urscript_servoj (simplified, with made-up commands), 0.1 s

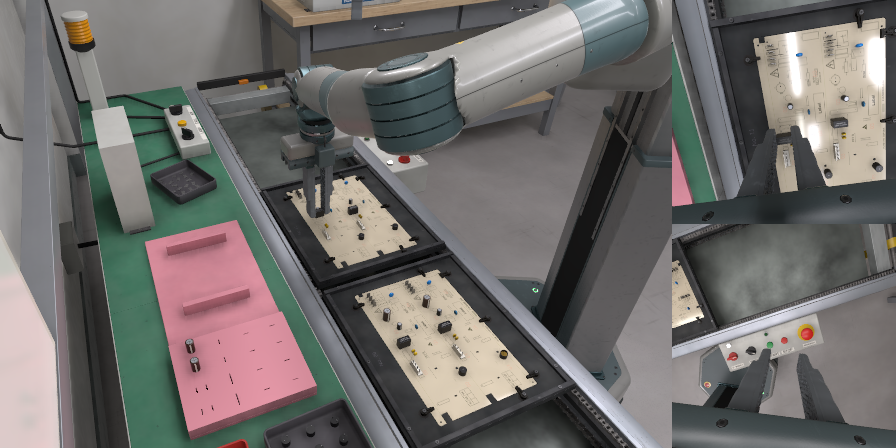R joints 93 52 -81 120 -82 99 -112, 516 -259 286, 0 0 -100, 2 -100 0, 36. L joints 80 36 -104 103 -103 72 8, 572 175 27, 0 0 -100, -88 -47 0, 19. Torso joints 750. Base. Camera 491 1034 662, 4 -79 -62, -100 -6 1
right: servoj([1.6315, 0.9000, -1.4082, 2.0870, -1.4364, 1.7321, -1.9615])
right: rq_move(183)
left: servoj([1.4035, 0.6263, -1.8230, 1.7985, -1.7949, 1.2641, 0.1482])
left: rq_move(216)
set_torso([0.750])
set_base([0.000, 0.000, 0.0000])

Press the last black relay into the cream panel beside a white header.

left: servoj([1.3920, 0.6161, -1.8240, 1.7946, -1.8068, 1.2544, 0.1582])
left: rq_move(228)
set_base([0.000, 0.000, -0.0004])
